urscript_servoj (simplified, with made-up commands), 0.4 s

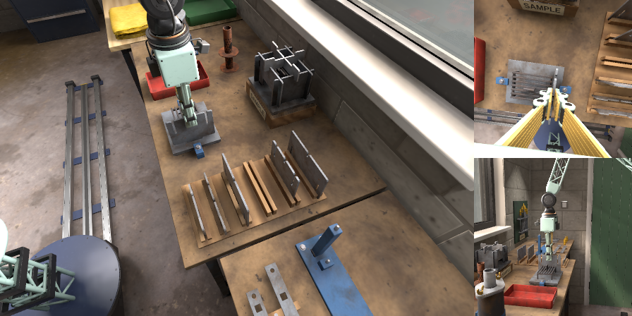R joints -8 47 114 1 20 8, 727 101 915, 0 0 -100, -1 -100 0, 4. Torso joints 244. Camera 679 -438 1429, 19 55 -81, 93 -37 -3
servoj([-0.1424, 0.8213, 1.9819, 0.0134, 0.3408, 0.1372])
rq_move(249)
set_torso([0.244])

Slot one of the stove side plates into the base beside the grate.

servoj([-0.1423, 0.8270, 1.9819, 0.0137, 0.3347, 0.1366])
rq_move(255)
